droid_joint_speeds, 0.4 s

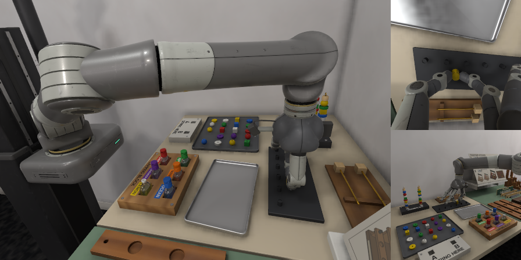R joints 42 68 75 70 -90 99 -93, 731 -75 40, 1 7 -100, 8 99 7, 13, tips 0 -19 175, 30 119 162, 0 17 177, -30 124 157. Torso joints 610. Base. Camera 606 -521 391, -20 88 -43, 98 17 -11

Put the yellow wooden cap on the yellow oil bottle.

[0.02, -0.02, 0.01, 0.02, 0.01, 0.01, 0.00, 1.00, 0.000, 0.000, 0.000, 0.000, 0.004, -0.003, 0.000, 0.000, 0.000, 0.000, 0.000, 0.000, 0.000, 0.000, 0.000, 0.000]
